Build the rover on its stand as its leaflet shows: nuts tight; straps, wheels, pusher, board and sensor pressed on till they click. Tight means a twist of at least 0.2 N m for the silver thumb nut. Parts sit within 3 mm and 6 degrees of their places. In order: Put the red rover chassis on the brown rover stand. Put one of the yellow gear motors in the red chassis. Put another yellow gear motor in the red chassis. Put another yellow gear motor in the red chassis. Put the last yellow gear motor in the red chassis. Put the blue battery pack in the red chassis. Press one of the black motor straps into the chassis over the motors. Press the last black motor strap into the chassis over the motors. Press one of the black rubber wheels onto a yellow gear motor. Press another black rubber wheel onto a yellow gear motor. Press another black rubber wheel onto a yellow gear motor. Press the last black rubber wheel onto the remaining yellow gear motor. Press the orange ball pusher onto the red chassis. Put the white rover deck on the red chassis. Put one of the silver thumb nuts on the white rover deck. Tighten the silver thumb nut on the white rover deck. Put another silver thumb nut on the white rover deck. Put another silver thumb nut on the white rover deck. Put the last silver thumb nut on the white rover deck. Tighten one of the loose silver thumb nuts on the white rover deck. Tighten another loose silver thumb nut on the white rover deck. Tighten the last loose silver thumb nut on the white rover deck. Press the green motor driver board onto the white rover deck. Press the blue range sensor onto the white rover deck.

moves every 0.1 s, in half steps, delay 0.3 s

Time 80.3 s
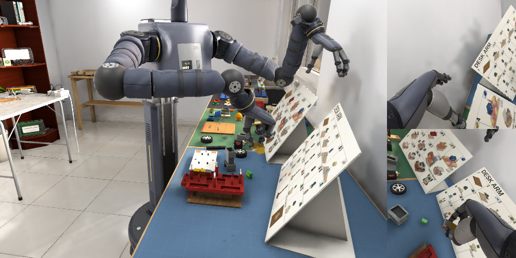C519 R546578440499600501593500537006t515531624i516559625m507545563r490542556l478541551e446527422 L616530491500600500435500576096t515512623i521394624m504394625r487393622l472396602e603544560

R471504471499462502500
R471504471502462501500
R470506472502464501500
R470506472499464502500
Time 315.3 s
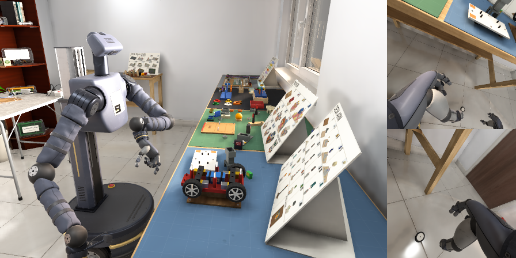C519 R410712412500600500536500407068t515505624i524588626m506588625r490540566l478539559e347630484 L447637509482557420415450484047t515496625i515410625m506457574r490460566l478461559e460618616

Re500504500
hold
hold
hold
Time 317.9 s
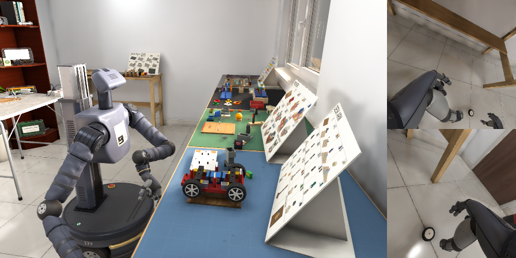C519 R410755412500600500536500407068t515505624i524588626m506588625r490540566l478539559e347673484 L447680509482557420415450484047t515496625i515410625m506457574r490460566l478461559e460661616

R500542500e500542500 L500540500e500542500
R500542500e500542500 L500542500e500542500
R500540500e500542500 L500540500e500542500
R500540500e500542500 L500542500e500542500
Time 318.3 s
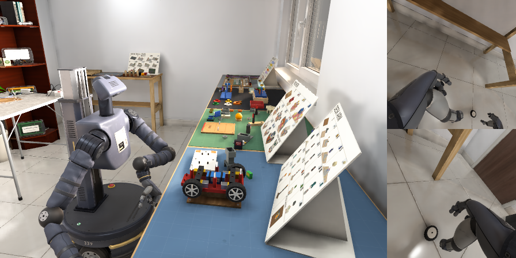C519 R410763411500600500536500407068t515505624i524588626m506588625r490540566l478539559e347680484 L447688508482557420415450484047t515496625i515410625m506457574r490460566l478461559e460668616

R499540502e500542500 L499542502e500542500
R499540502e500540500 L499540502e500540500
R500536500e498538499 L500536500e501538498
R500528500e495536497 L500528500e502534497
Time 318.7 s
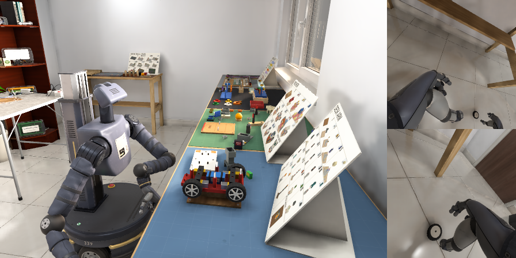C519 R410772412500600500536500407068t515505624i524588626m506588625r490540566l478539559e347689484 L447697508482557420415450484047t515496625i515410625m506457574r490460566l478461559e459677615

R500518500e494526499 L500518500e504524498
R500508500e498512499 L500508500e501512498
Re501502498
hold
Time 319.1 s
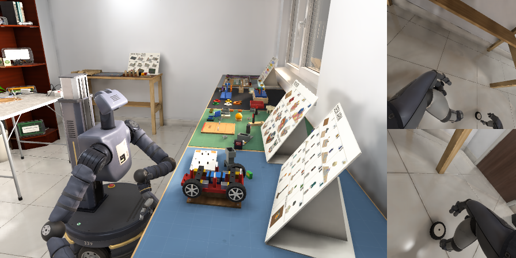C519 R410779412500600500536500407068t515505624i524588626m506588625r490540566l478539559e347698484 L447704509482557420415450484047t515496625i515410625m506457574r490460566l478461559e460686615

R500502500
hold
hold
hold
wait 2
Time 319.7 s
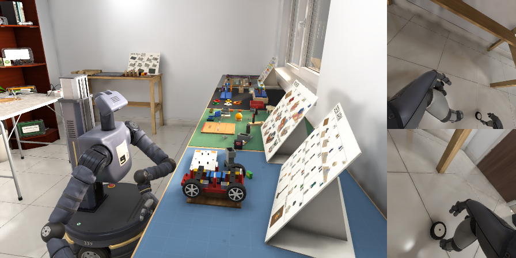C519 R410780412500600500536500407068t515505624i524588626m506588625r490540566l478539559e346699484 L447705509482557420415450484047t515496625i515410625m506457574r490460566l478461559e460687615

R500520500
R498540499
R496552500
R496552500
R498548499
R500540500
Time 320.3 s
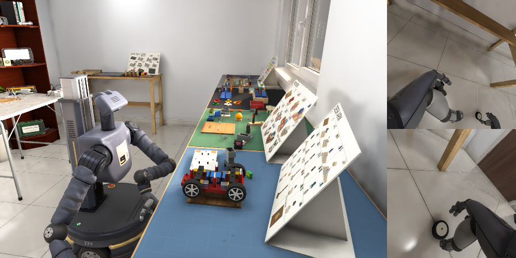C519 R409786411500600500536500407068t515505624i524588626m506588625r490540566l478539559e349701484 L447705509482557420415450484047t515496625i515410625m506457574r490460566l478461559e460687615

R500534500
R500530500499502502500
R500518500
hold
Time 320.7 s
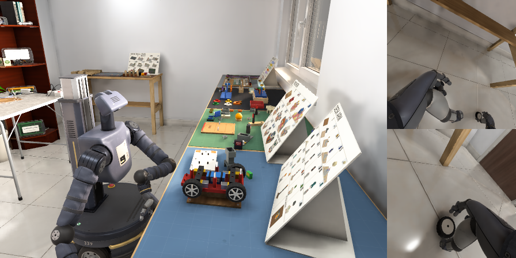C519 R409796411500600500536500407068t515505624i524588626m506588625r490540566l478539559e355704485 L447705509482557420415450484047t515496625i515410625m506457574r490460566l478461559e460687615

hold
Rt500504500i500496500m500496500
Rt500505500m500495500
Rt499505500i500495500m500495500
Rt499505500i500495500m500495500
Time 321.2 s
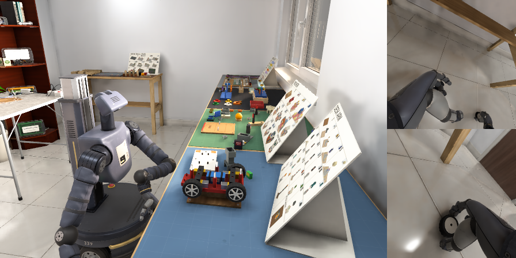C519 R409799411499600500535500406068t515505624i524588626m506588625r490540566l478539559e359706486 L447705509482557420415450484047t515496625i515410625m506457574r490460566l478461559e460687615

Rt500504500i500495500m500495500
Rt500504500i500495500m500495500
Rt500504500i500495500m500495500
Rt500499500i500495500m501500500
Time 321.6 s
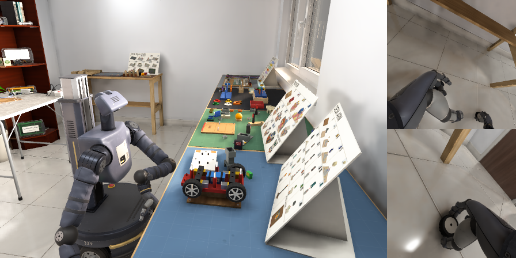C519 R409799411499600500535500406057t515510624i524583626m506583625r490540566l478539559e359706486 L447705509482557420415450484047t515496625i515410625m506457574r490460566l478461559e460687615

Rt500506500i500498500m500497499
Rt501520498i499492499m500491498r500500497l501500498
Rt503533493i499487497m499485496
Rt503535491i498484497m500483495r500500497l501500497
